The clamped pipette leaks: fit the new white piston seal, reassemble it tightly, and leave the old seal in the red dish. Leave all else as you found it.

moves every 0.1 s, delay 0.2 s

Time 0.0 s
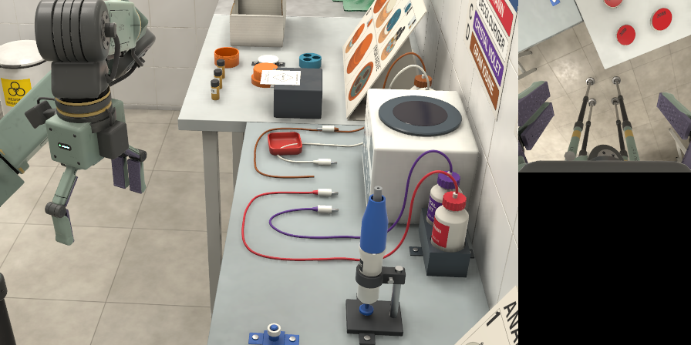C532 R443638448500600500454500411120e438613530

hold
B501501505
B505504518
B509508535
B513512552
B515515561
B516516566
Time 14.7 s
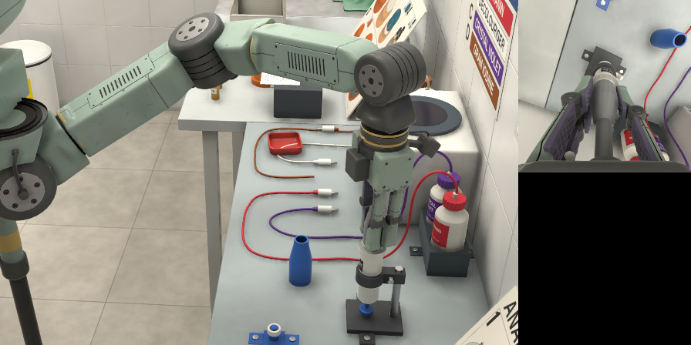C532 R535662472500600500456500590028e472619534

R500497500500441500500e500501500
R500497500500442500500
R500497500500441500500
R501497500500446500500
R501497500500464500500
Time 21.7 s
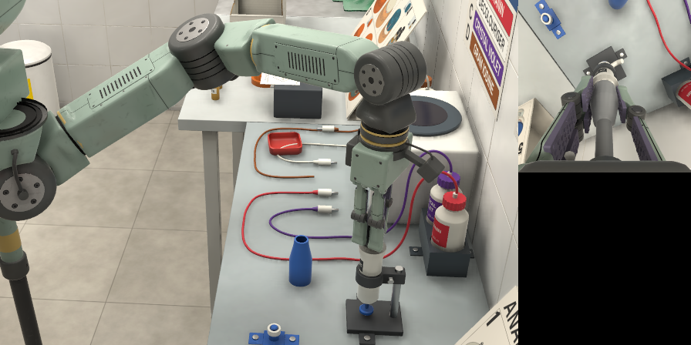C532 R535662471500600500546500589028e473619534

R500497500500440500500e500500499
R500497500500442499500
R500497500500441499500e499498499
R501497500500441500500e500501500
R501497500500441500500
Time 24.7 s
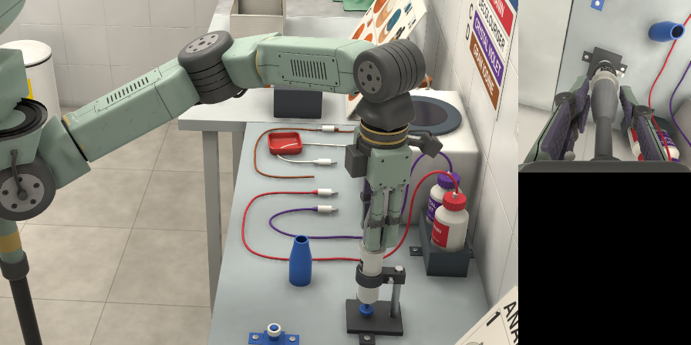C532 R535661472500600500485500599038e476627534

R500500500500558500500
R500500500500558500500
R500501500500558500500e499498501
R500501499500558500500
R500500500500558500500
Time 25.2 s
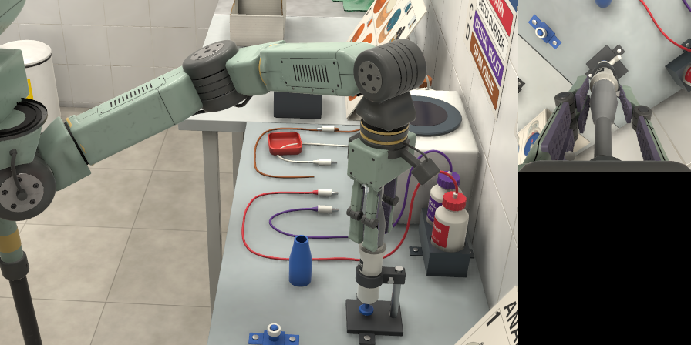C532 R535661472500600500578500562038e477630534

R500500500500559500500
R500500500500558500500e497495501
R500500500500558500500
R500500500500558500500
R500501500500559500500
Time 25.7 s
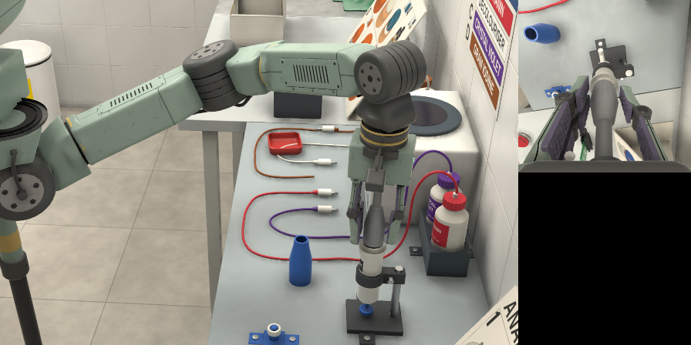C532 R535661471500600500593500464038e477630534

R500501500500558500500e498496501
R500500500500558500500
R500499500500558499500
R500500500500558500500
R500500500500559500500
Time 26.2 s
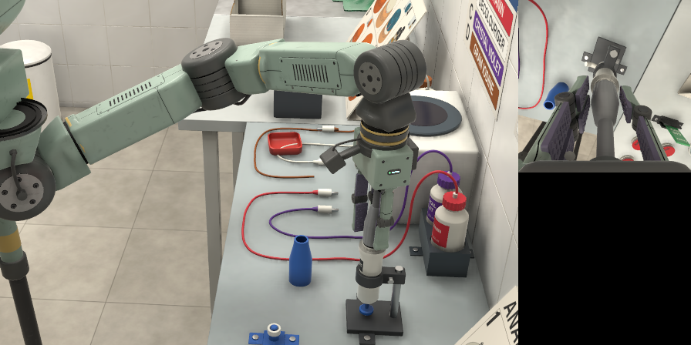C532 R535661471500600500516500401038e477629534

R500500500500554500500
R500500500500535500500
hold
R500500500500502500500
R500501500500500500476
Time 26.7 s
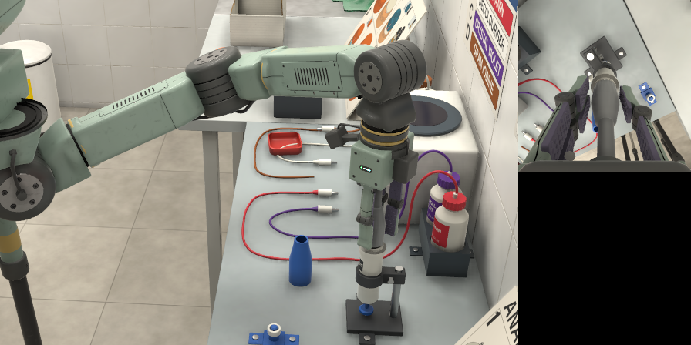C532 R535661471500600500437500422038e478633534

hold
R500500500
hold
hold
hold
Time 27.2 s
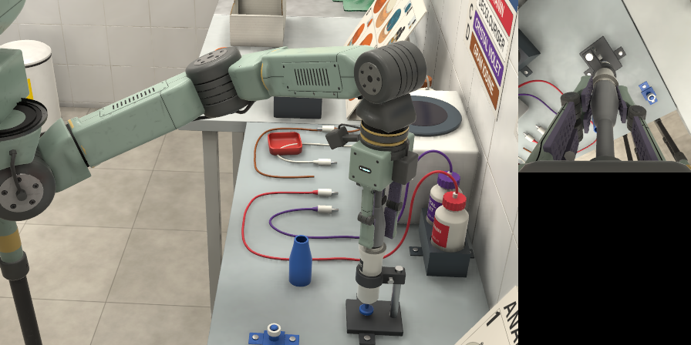C532 R535662471500600500437500422028e478633534

hold
hold
R500499500500496500500
R500499501500477500500
R500499501500456500500
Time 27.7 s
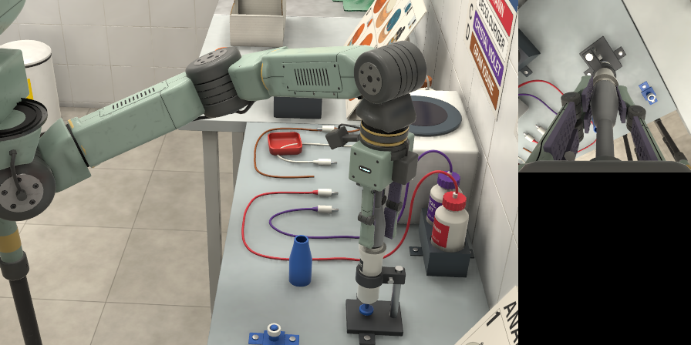C532 R535662471500600500437499422028e478633534

R500499501501445500500
R500499500500442500500
R500499500500442500500
R500499500500442500500
R500499500500442500500
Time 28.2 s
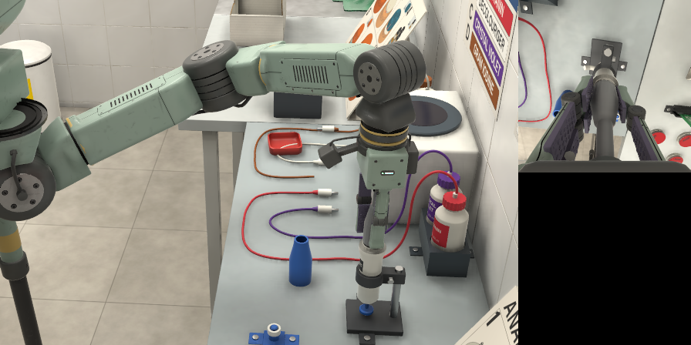C532 R535662471500600500525500403028e477630534

R500499500500441500500
R500498500500441500500
R500498500500441500500
R500498500500442500500
R500498500500442500500
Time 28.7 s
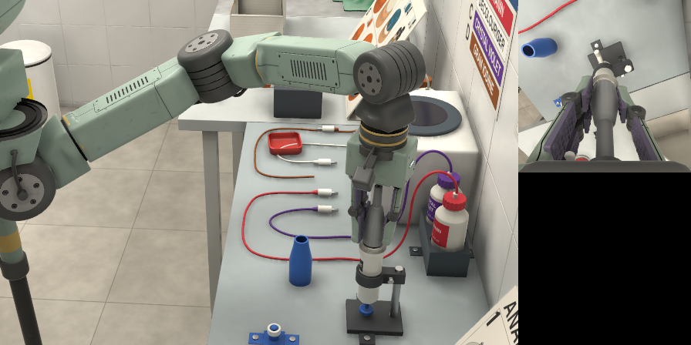C532 R535661471500600500596500474028e475625534

R500498500500441500500
R500498500499442500500
R500498500499441500500
R500498500500442500500e498496499
R500498500500441500500
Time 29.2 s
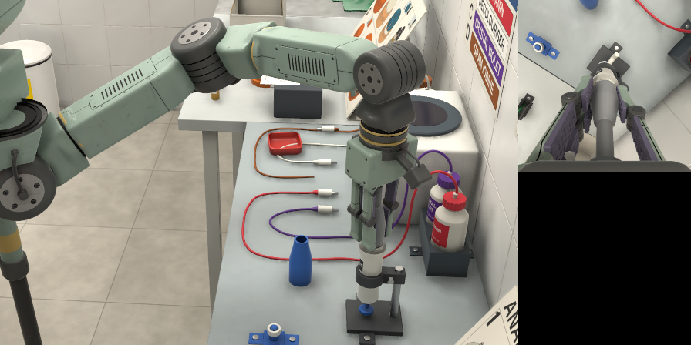C532 R535661471500600500579500562028e473621534

R500498500499442500500e500500500
R500497500499441500500e501501500
R501497500499442500500
R500497500500442500500e500500500
R501497500500442499500
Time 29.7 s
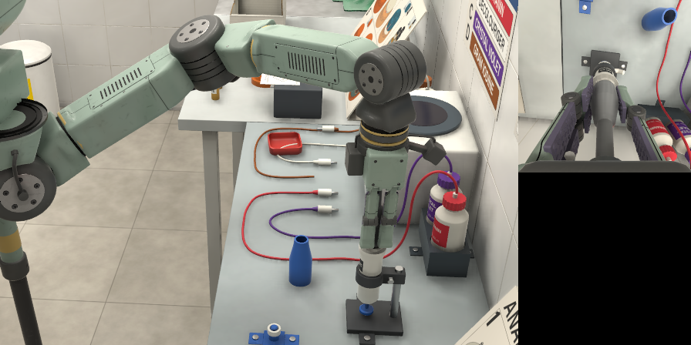C532 R535661471500600500486500599028e473620534

R500497500500441499500e499498500
R500497500500441499500e500501501
R500497500500441499500
R500497501500442499500
R500497501500441499500
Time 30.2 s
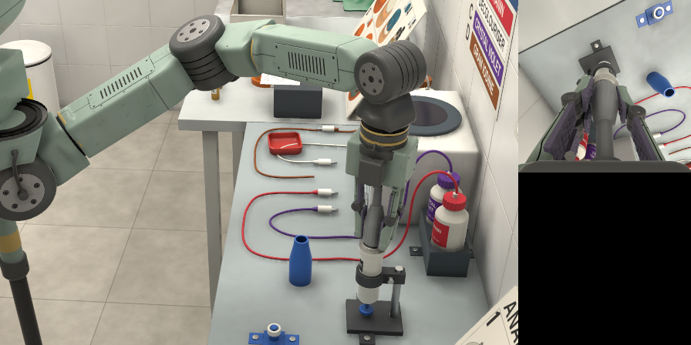C532 R535661471500600500407500538028e473620534

R500497501500446500500
R500497500500464500500
hold
hold
R500497501500500499500
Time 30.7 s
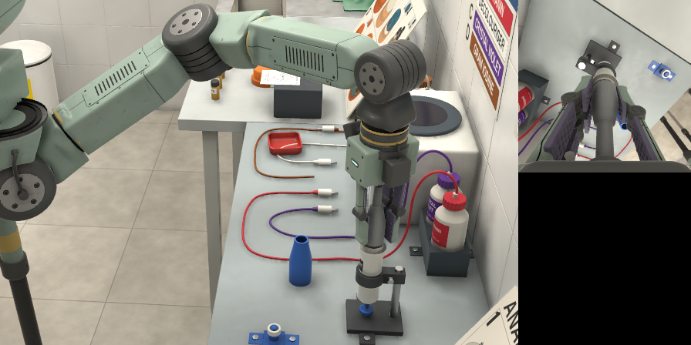C532 R535661471500600500410500457028e471615533

hold
hold
R500497500500500500510
hold
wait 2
R500501500500504500500
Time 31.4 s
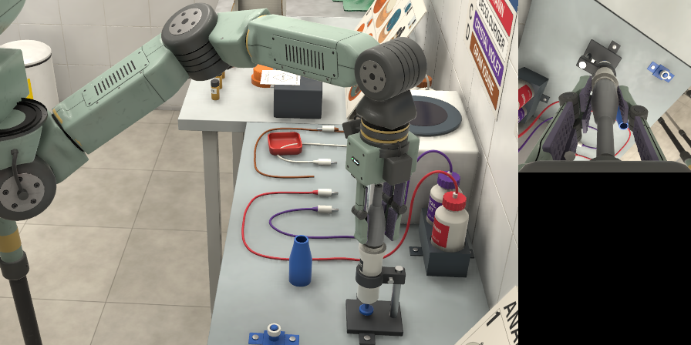C532 R535660471500600500410499457034e471615532

R500500501500523500500
R500501501500543500500
R500501500500554499500
R500501499500556499500
R500501500501556500500
